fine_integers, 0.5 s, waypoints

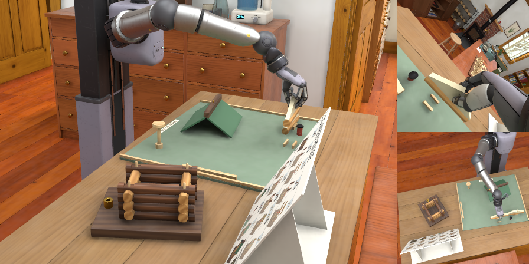R 669 -204 147, 0 0 -100, 100 0 0, 8, tips 13 29 104, 20 49 105, 6 49 106, -9 34 49. Base. Camera 933 -1645 643, -34 86 -38, 93 37 2
66876,-20372,14705,22207,22199,84,761,1288,2867,10427,1977,4887,10523,589,4888,10550,-860,3432,4939,0,0,0

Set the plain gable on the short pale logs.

62859,-30136,20130,20827,23507,112,0,1373,3858,10100,1884,4371,10346,534,4316,10315,-859,3512,4797,-5,5,0
